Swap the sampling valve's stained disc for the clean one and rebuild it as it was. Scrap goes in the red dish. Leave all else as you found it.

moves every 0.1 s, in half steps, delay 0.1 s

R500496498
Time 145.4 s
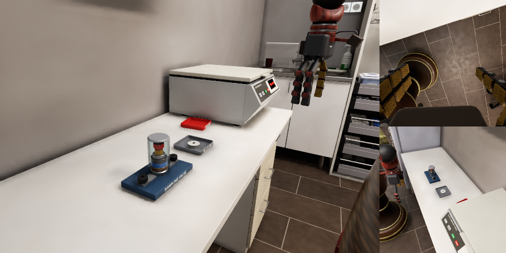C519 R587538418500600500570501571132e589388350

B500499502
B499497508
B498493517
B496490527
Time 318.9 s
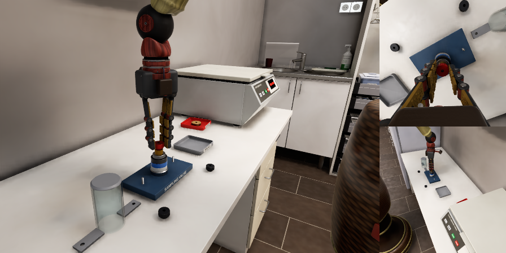C519 R481560393500600500412500453026e546412368

R504496500500606500500
R504496500500606500500
R504496500502606500500
R504496500502606500500
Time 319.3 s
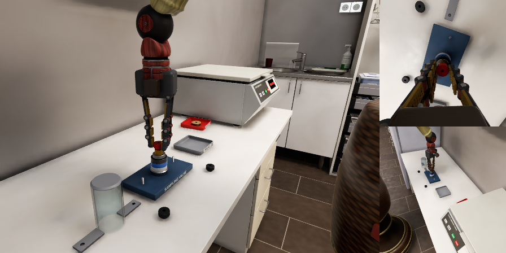C519 R481560393500600499404500527026e546412368

R504496498500606502500
R504496498500606502500
R504496498500606500500
R504496498500606500500
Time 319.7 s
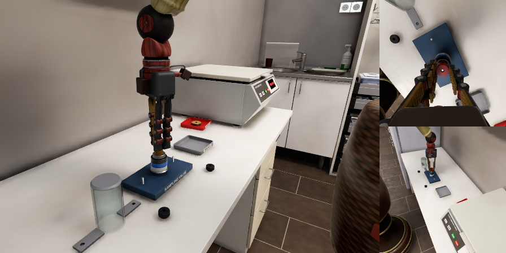C519 R481560393500600500450500587026e546411368

R504496498500606500500
R504496498500608500500
R504496498500608500500
R504496498500606500500
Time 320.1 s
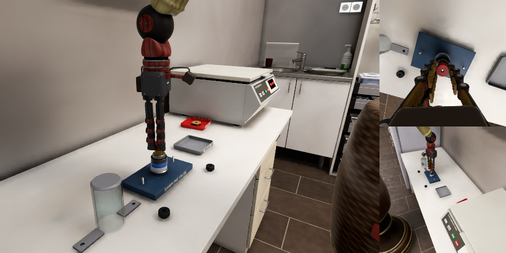C519 R481560393500600500524500597026e546411368

R504496498500602500500
R502496500500466500500
hold
hold
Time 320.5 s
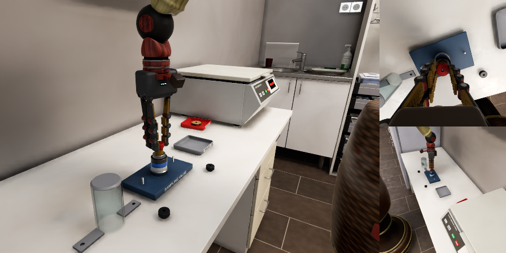C519 R481560393500600500566500575027e546411368

hold
hold
R502496498500498500510
R502496498500498500508
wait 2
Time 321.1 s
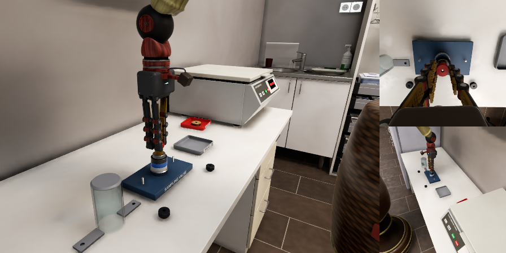C519 R481560393500600500546500589026e546412368

hold
hold
hold
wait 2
R504480500
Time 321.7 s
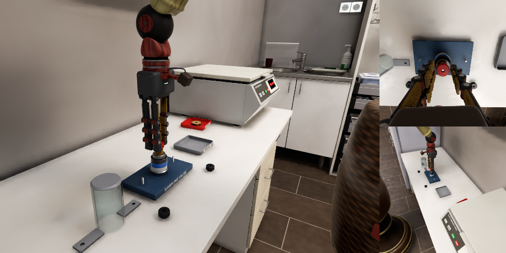C519 R481560393500600500545500589034e546412368

R502464494500494500540
R486458463500458502500
R469468426500420500500
R453484393502400500500
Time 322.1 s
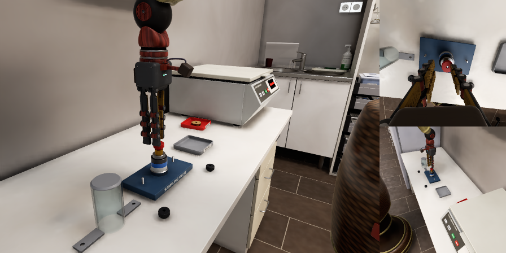C519 R479554388500600500527500596035e548408366

R446496375502396500500
R446504367500394500500
R446502375498394500500
R455500397498396500500
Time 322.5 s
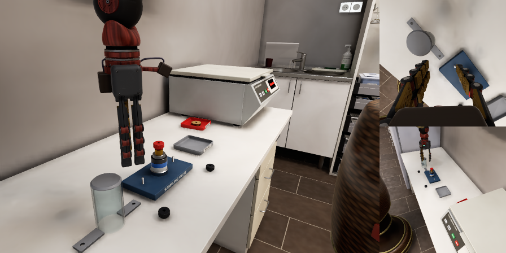C519 R467554363500600501453499588064e542410353

R469498424498404500500
R485498459498438500500
R497496486498476502500
hold
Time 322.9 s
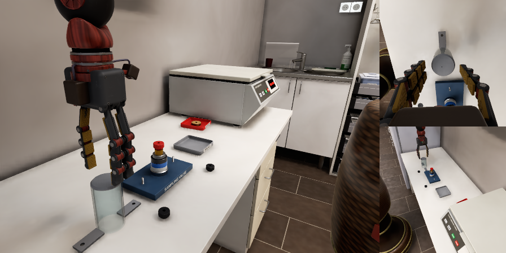C519 R461555349501600500413500550074e538413344

hold
hold
hold
R500504498
